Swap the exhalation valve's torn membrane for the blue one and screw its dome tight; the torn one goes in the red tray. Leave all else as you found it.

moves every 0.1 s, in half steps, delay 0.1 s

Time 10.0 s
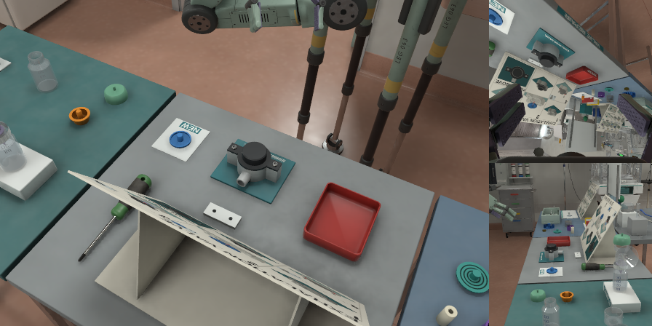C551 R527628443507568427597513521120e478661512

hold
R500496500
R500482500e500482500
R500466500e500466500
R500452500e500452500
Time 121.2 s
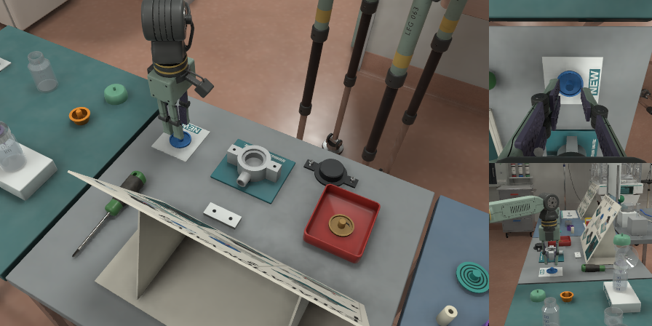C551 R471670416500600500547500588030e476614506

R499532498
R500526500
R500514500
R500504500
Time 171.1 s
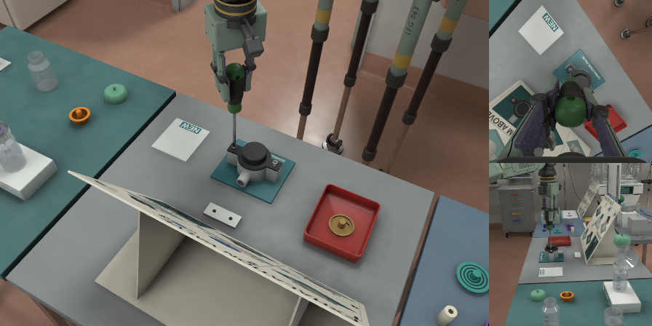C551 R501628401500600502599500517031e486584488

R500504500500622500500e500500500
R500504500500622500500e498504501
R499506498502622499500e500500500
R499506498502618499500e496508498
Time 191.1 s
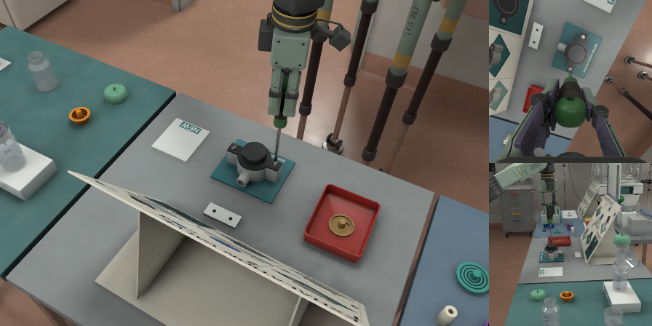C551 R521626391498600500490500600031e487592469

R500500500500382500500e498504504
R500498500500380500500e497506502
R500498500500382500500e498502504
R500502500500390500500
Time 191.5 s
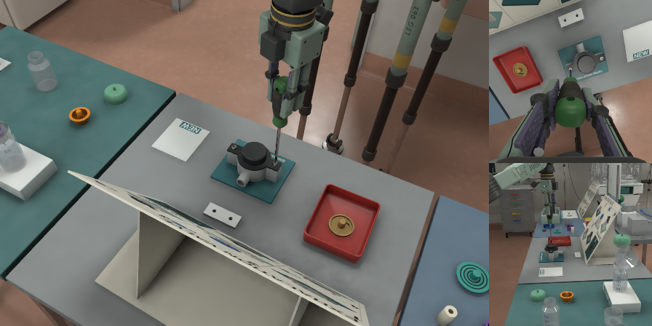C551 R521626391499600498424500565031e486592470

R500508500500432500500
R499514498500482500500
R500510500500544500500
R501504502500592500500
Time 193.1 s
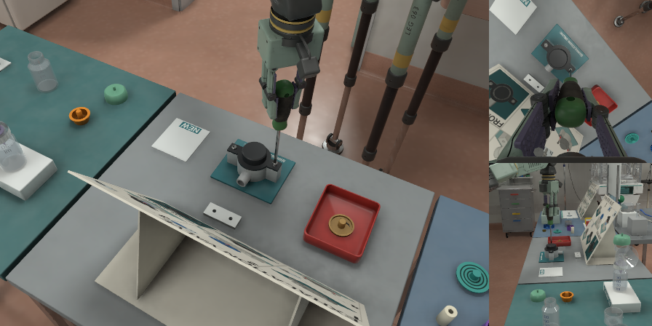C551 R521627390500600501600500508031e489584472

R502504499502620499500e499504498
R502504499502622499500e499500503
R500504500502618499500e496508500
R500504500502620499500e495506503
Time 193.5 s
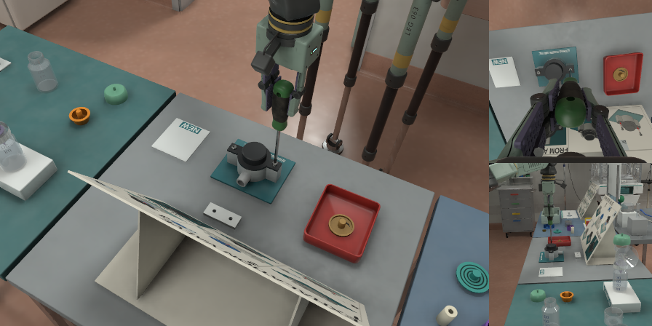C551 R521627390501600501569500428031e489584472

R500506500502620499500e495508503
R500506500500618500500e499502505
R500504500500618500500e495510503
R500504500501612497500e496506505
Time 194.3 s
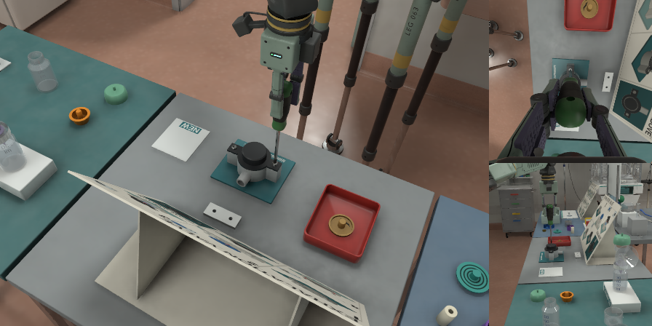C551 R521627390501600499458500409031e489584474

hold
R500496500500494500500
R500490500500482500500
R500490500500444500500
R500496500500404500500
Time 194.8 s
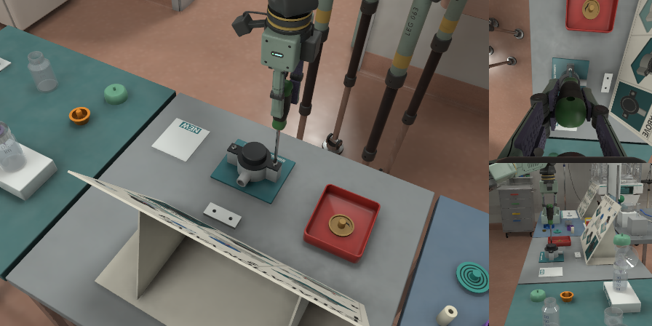C551 R521627390502600499463500407031e489584474

R502500499500386500500
R502500499500384500500e490542476
R502498499500384500500e496520486
R500500500500384500500e500506493
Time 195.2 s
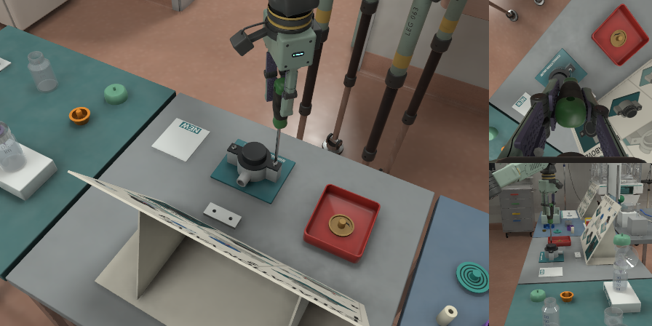C551 R521626390502600501549500413031e487592469

R500500500500384500500e501502495
R500500500500380500500e502498496
R500500500500380500500e503494501
R501498502500384500500e501496502
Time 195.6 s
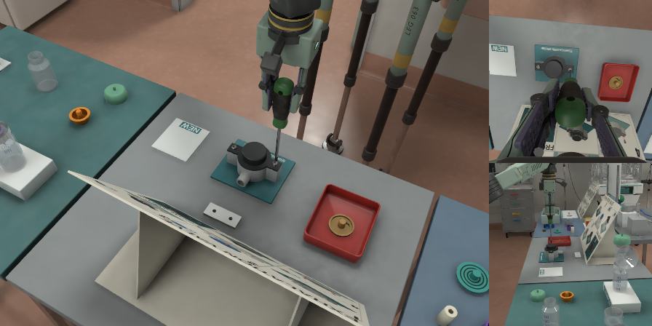C551 R521626390500600502598500482031e487592468

R501498502498384501500e499504498
R500500500498382501500e499498503
R500500500500384500500
R499500503500382500500e500494504
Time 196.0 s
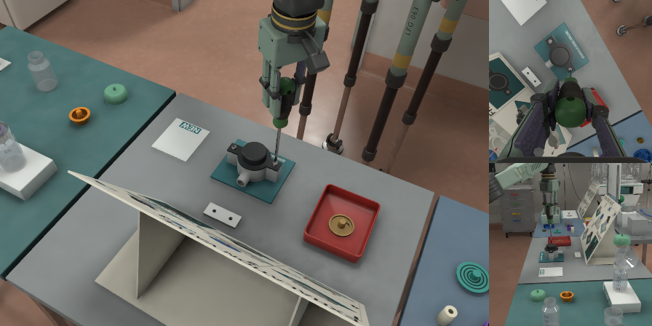C551 R521626390498600501577501564031e487592468

R500502500500384500500
R498500501500382500500e500492507
R500500500500382500500
R498498501500380500500e499498505
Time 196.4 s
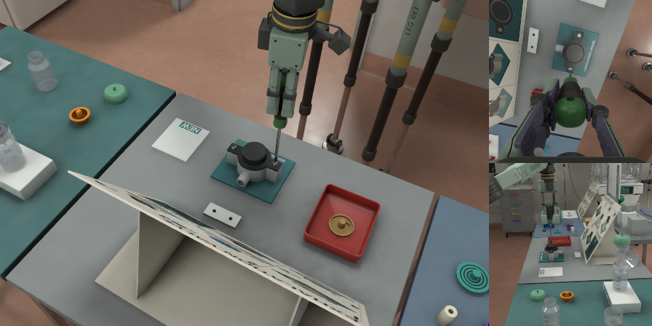C551 R521626391498600500502500600031e487592469

R500500500500380500500e499500505
R500498500500382500500e499502503
R500500500500382500500e498502504
R499502498500390500500
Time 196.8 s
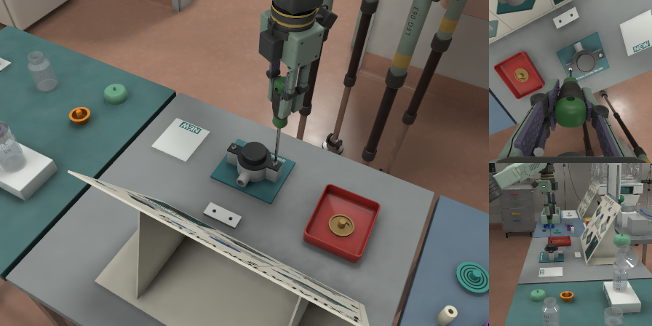C551 R521626391499600498424500565031e486592470

R500508500500430500500
R500514500500480500500
R500510500500544500500
R500506500500594500500
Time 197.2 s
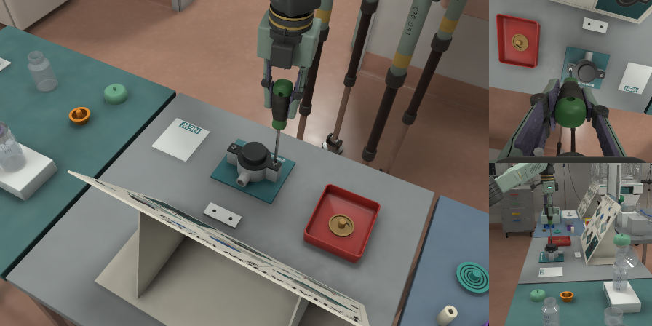C551 R521627391499600498406500534031e486594470

R500504500500616500500
R500504500500620500500
R500504500500620500500e511470507
R500504500500622500500
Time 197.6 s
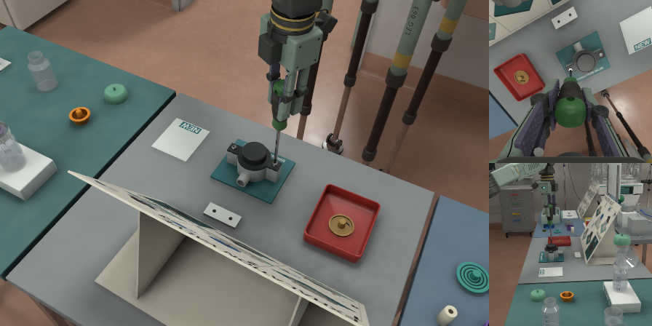C551 R521627391498600499452500588031e487588472

R502504499500622500500e507484500
R502504499502620499500e505492497
R500504500502618499500e501500495
R500504500502620499500e502498499
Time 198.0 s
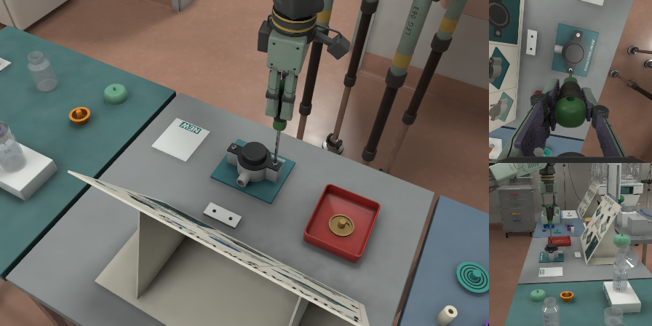C551 R521627390498600501548500588031e489584472

R500504500502620499500e501502495
R502504499502620499500e502498499
R502504499502620499500e499504498
R500504500502622499500e501498502
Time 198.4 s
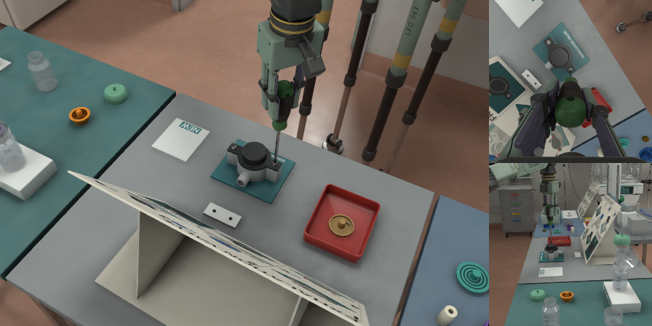C551 R521627390499600502598500519031e489584472

R500504500502620499500e498504501
R500504500502622499500e498500504
R502504499502620499500e496508500
R502504499500622500500e497506502
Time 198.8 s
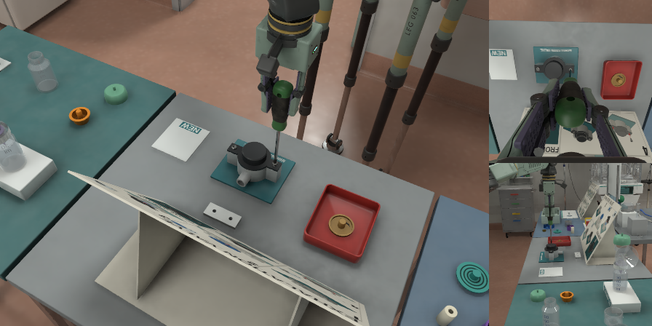C551 R521628390501600502577500437031e489584472

R500504500500622500500e495508503
R500504500499622498500e498498508
R500504500499620498500e497500507
R500504500500612500500e496506505
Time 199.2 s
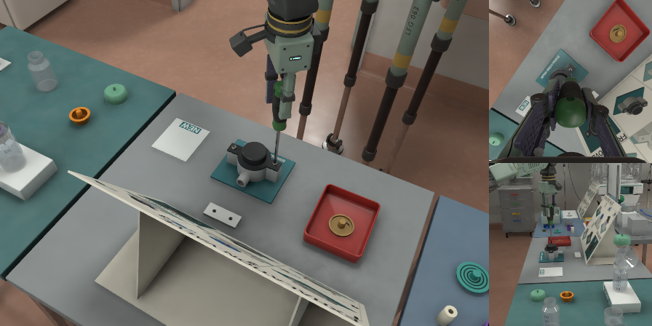C551 R521628390502600500499500400031e489584473

R500504500502570499500
R499504498501526497500
R500504500
hold
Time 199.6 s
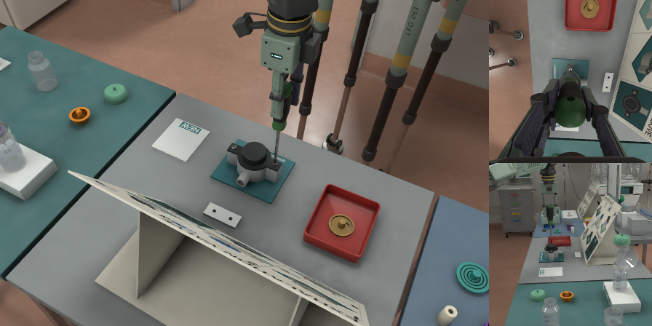C551 R521628390502600499458500409031e489584474

R500504500500500500500
R500496500500496500500
R500490500500482500500
R500490500500444500500
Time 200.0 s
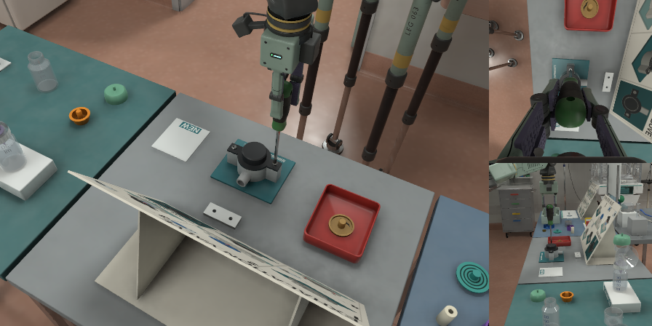C551 R521627390502600499460500408031e489584473

R500496500500404500500
R502500499500386500500
R502500499500384500500e491540477
R502498499500382500500e496520486
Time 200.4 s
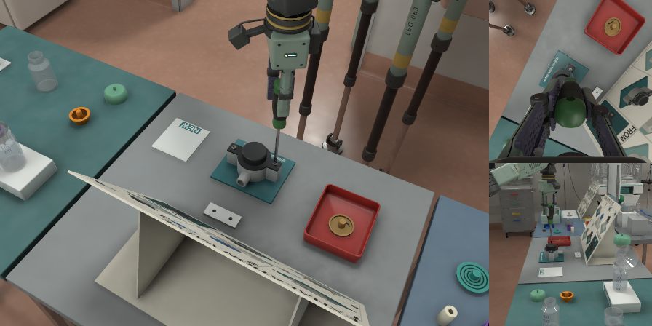C551 R521626390502600501529500404031e487591470

R500500500500384500500e500506493
R501500502500384500500e502500496
R501500502500380500500e501502497
R500498500500382500500e502496499
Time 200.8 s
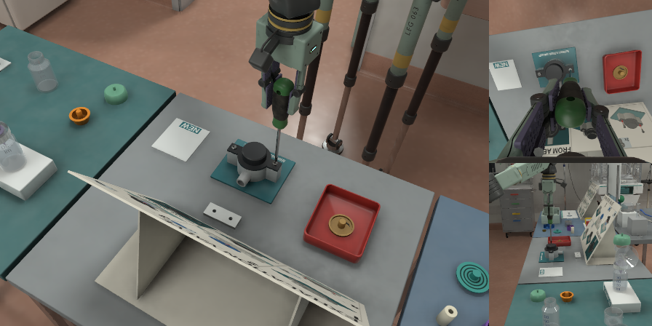C551 R521626390501600502592500461031e487592468

R500498500500384500500e501494502
R500500500500384500500e500502500
R500500500500384500500e500498504
R500500500499380498500
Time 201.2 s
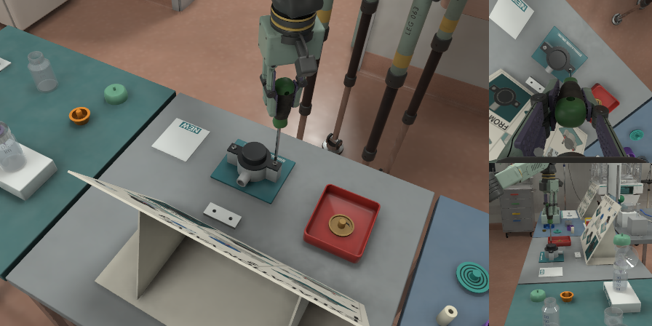C551 R521626390499600502590500544031e487592468

R501498502500382500500e499496505
R501500502500382500500e499498505
R500500500500380500500e499498505
R498500501500382500500e496504505
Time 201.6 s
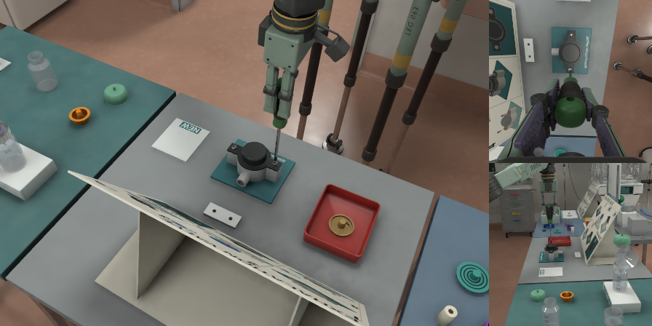C551 R522626391498600501523500597031e487592469

R498500501500384500500e498496508
R500500500500382500500e499500505
R499500498500382500500e497506502
R499500498500380500500e498502504
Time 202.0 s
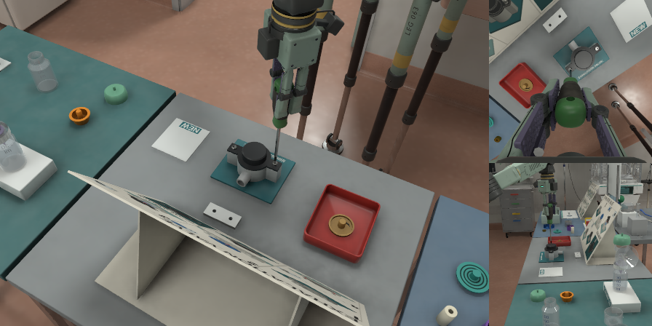C551 R521626391498600499441500580031e486592470

R500500500500390500500
R500506500500434500500
R500514500500482500500
R500512500500544500500
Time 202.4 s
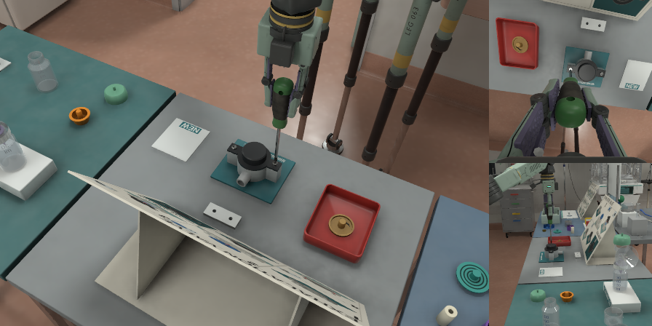C551 R521627391500600498405500531031e486594469

R501504502500592500500
R500504500500614500500
R500504500500620500500
R500504500500624500500e511470507
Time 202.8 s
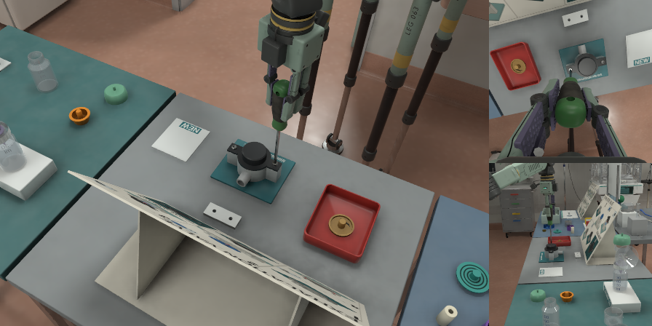C551 R521628391498600499443500582031e487588472

R500504500500620500500
R500504500502620499500e507484500
R500504500502622499500e504490500
R502504499502622499500e501500495
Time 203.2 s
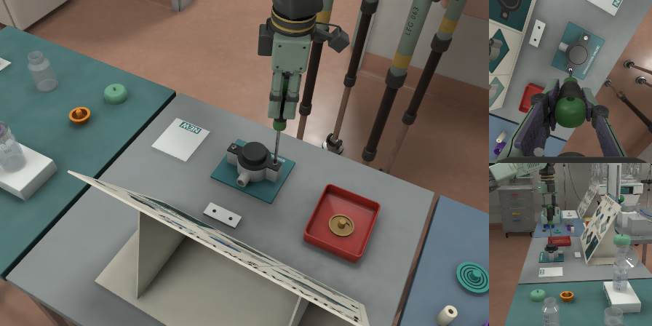C551 R521628391498600500527500596031e489584472

R502504499502620499500e502498496
R502504499502618499500e500504496
R500504500500622500500e502498499
R500504500502622499500e499504498
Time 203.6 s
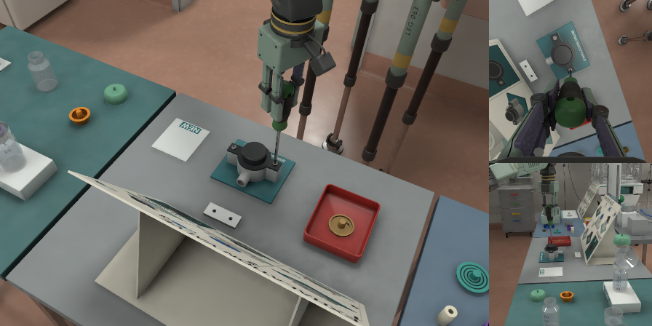C551 R521628390499600502592500540031e490584472

R500504500502620499500e498502501
R502504499502620499500e497506499
R500504500502620499500e499500503
R500504500502620499500e497506502
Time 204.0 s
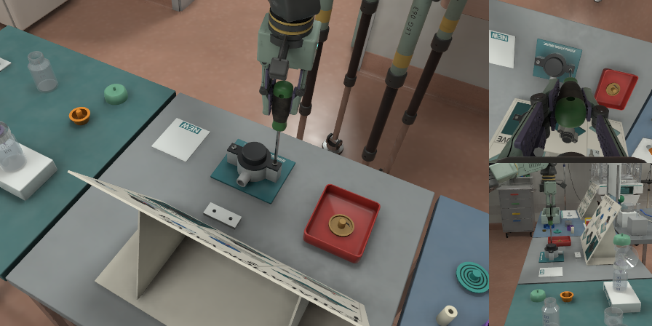C551 R521628390501600502589500455031e489584472

R500504500500622500500e496504505
R500504500500622500500e495506503
R500504500502620499500e497502507
R500504500502620499500e495508503
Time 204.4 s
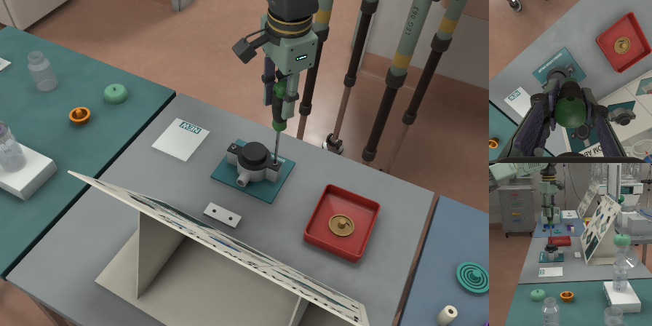C551 R521628390502600500522500402031e489584473

R500504500500614500500e496506505
R500504500500574500500
hold
hold
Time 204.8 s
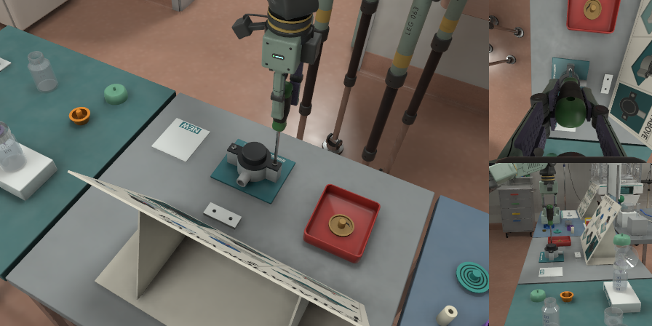C551 R521628390501600499459500409031e489584473

hold
R500496500499496498500
R500490500499484498500
R500490500500444500500
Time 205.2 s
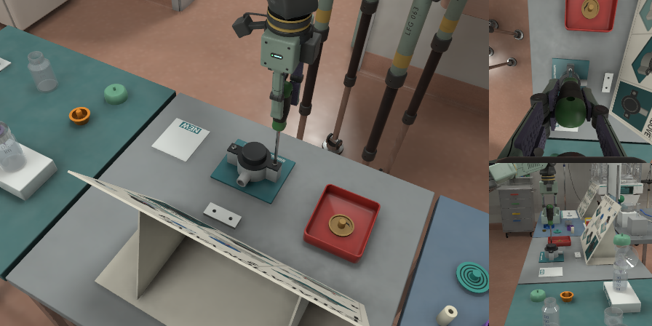C551 R521627390502600499463500407031e488585474

R500496500500406500500
R502500499500386500500
R502500499500380500500
R500500500500382500500e499516487
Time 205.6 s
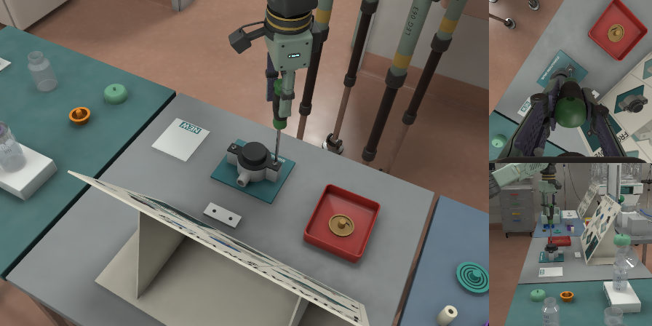C551 R521626390502600501539500408031e487591470

R500500500500384500500
R500498500498386501500e501502495
R500500500498382501500e502494499
R501500502500384500500e503492501
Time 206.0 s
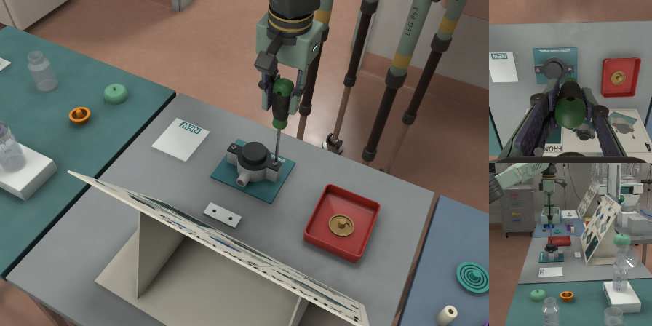C551 R521626390501600502596500471031e487592469

R501500502500384500500e502496499
R500500500500382500500e500506496
R500498500500382500500e501496502
R500500500500382500500
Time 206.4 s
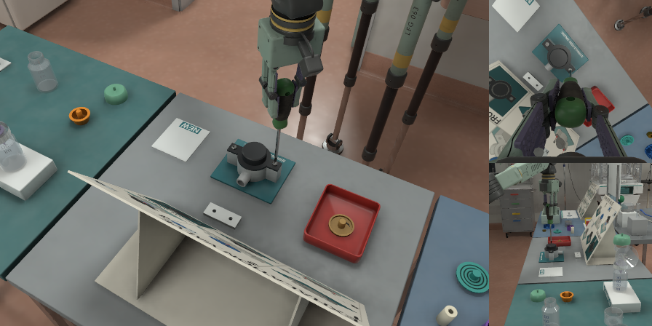C551 R521626390499600502584500554031e487592468

R501498502500382500500e499498505
R500500500500384500500e499500505
R498500501500384500500e499498505
R500500500500382500500e498502504
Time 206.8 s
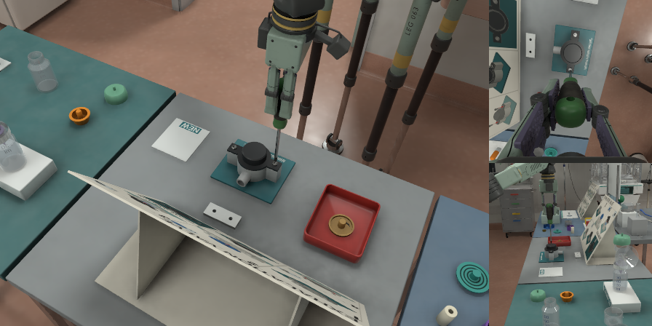C551 R521626391498600501524500597031e487592469

R500500500500380500500e498496508
R500500500500382500500e497500507
R498498501500382500500e496506505
R498498501500384500500e499500505
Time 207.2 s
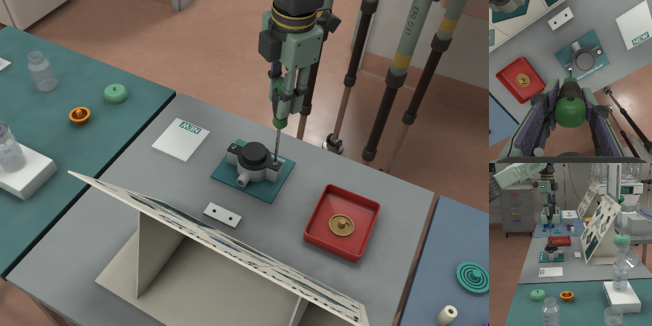C551 R521626391498600499431500573031e486592470

R500502500500392500500
R500508500500432500500
R499514498500482500500
R500510500500544500500
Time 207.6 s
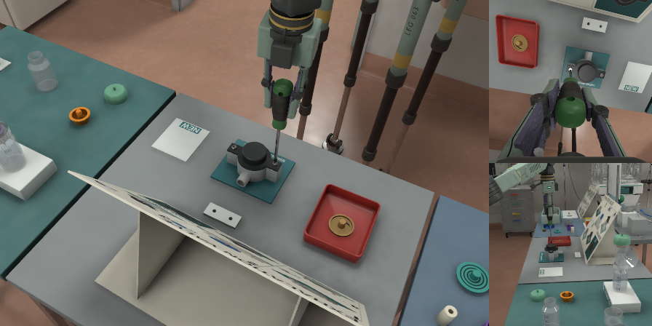C551 R521628391500600498405500531031e486595470

R501506502500592500500
R500506500500614500500
R500506500502622499500e509472506
R502506499502622499500
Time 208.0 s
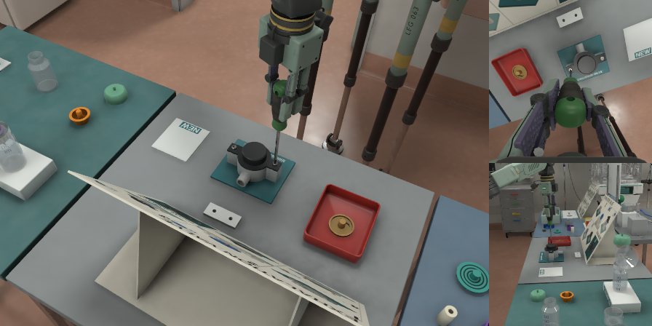C551 R521628391498600499452501588031e487589472

R502506499501620502500
R502506499502618499500e507486500
R500506500502622499500e504494500
R500506500502622499500e501502497
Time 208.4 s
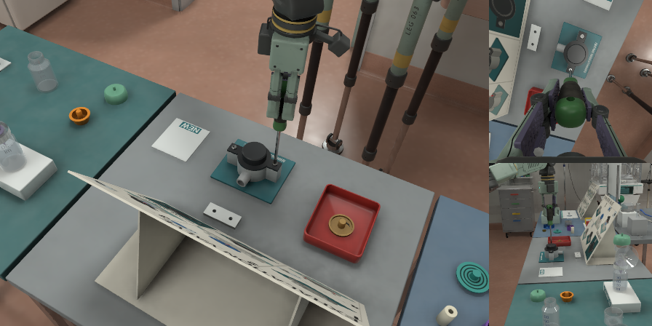C551 R521628390498600500537500593031e489584472

R500506500500622500500e502498499
R500506500502620499500e500504496
R500506500502620499500e502498499
R502506499502624499500e498504497
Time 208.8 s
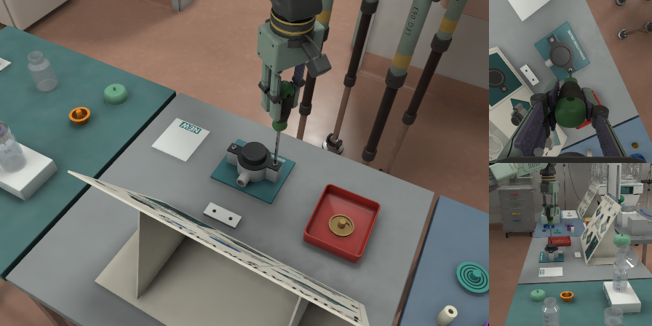C551 R521628390499600501595500530031e490584472

R502506499502622499500e500500500
R500506500502622499500e497504499
R500506500502620499500e498502504
R500506500502622499500e495508503
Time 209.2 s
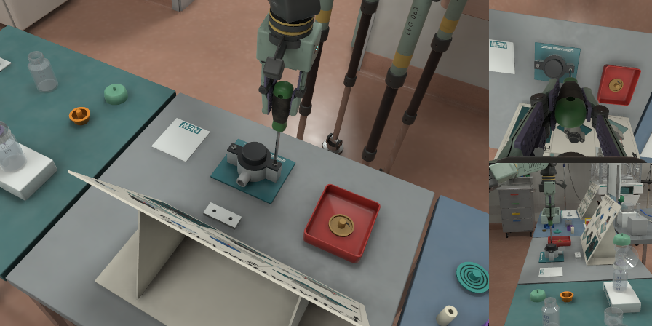C551 R521628390501600501583500445031e489584472

R500506500502620499500e497508502
R500506500502620499500e495508503
R500506500500622500500e497502507
R500506500500620500500e497502507
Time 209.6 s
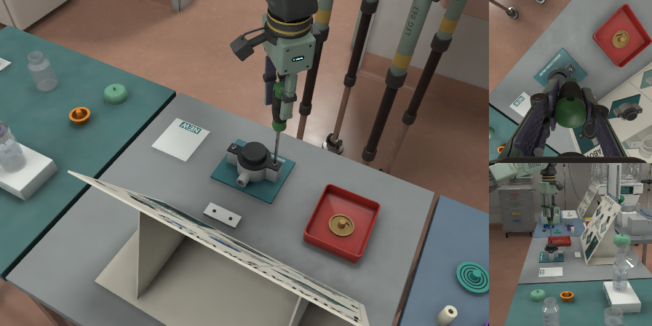C551 R521628390501600500511500401031e489584473

R500506500499614498500e496506505
R499506498501570497500
hold
R500504500500506500500
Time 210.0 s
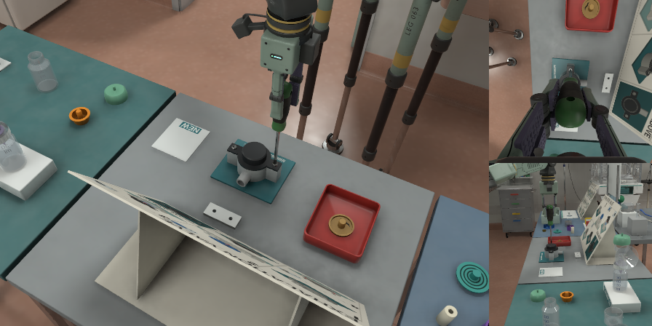C551 R521628390502600499458500409031e489584474

hold
hold
R500496500500494500500
R500490500500482500500
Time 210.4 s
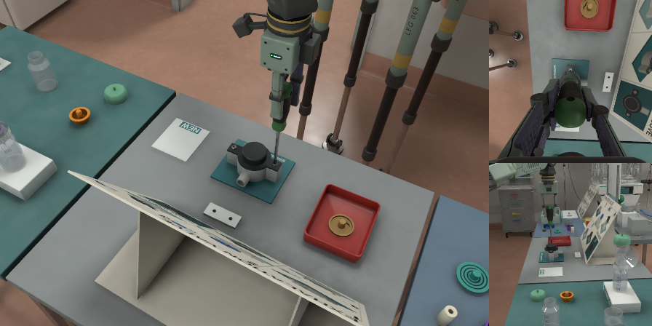C551 R521628391502600499459500409031e489584474

R502490499500444500500
R502496499500406500500
R499500498500386500500
R500500500500380500500e490542476
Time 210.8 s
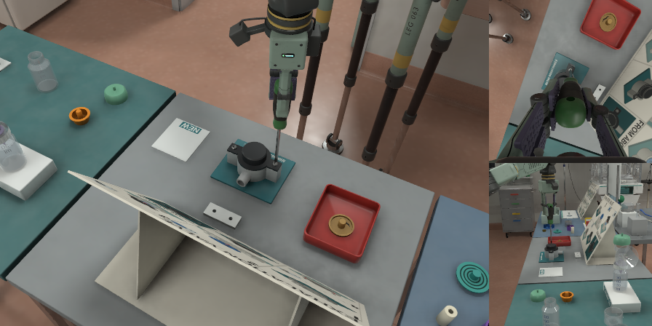C551 R521627390502600500517500402031e487589471

R500500500500382500500e496520486
R500500500500382500500e501506490
R502498499500380500500e503500493
R503500501500382500500e502498496
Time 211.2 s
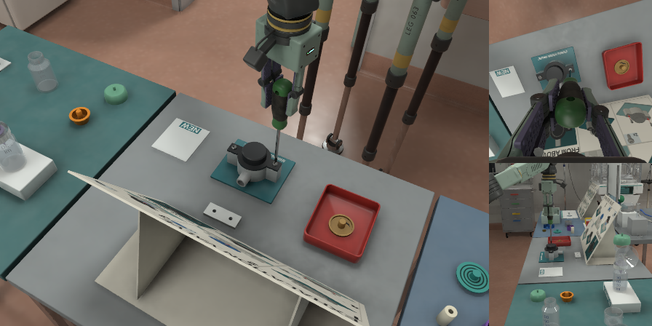C551 R521626390501600502586500450031e487592468

R501500502498380501500e501496502
R498500501498380501500e501496502
R498498501500382500500e499504498
R501500502500382500500e501496502
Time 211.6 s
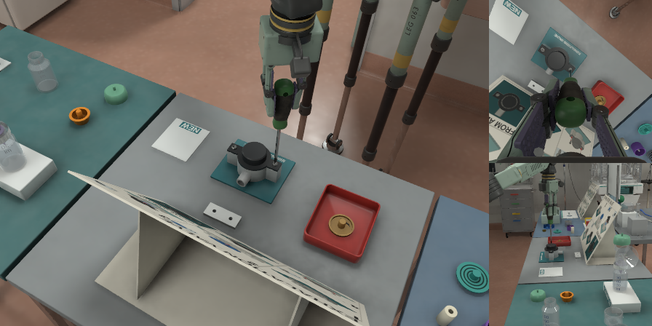C551 R521626390499600502594500535031e487592468

R503500501500382500500
R500500500500382500500e501496502
R500500500500382500500
R498500501500382500500e499498505
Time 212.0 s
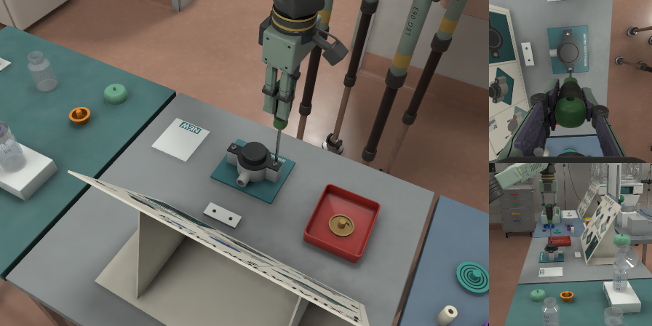C551 R521627391498600501533500594031e487592469

R500500500500382500500e499498505
R498498501500384500500e498504504
R500498500500384500500e497502507
R498500501500382500500e499498505
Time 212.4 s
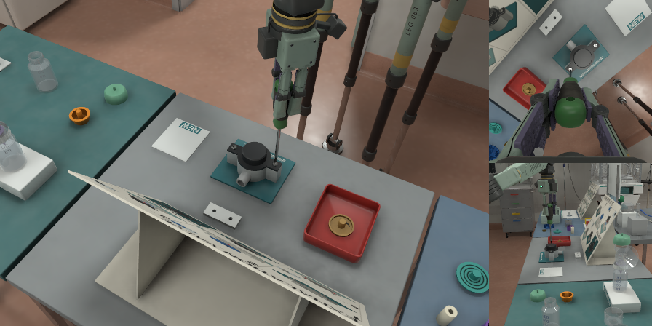C551 R521626391498600499449500586031e487592470

R500500500500382500500e499496505
R500502500500390500500
R499508498498430501500
R499514498500484500500
